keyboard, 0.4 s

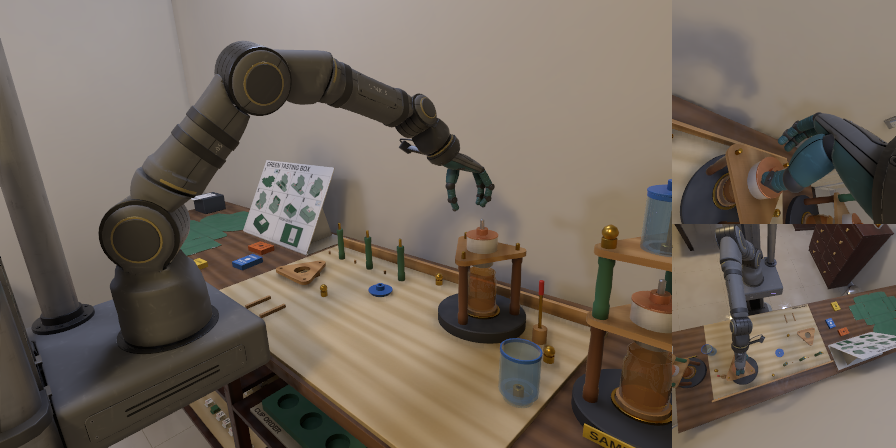R 250 229 814, 6 100 0, 97 -6 24, 42, tips 12 12 104, 18 67 105, 3 67 106. Base. Camera 492, -2 30 95, 100 8 0

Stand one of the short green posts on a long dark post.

> a47 f13 w80 i3 q3 j1
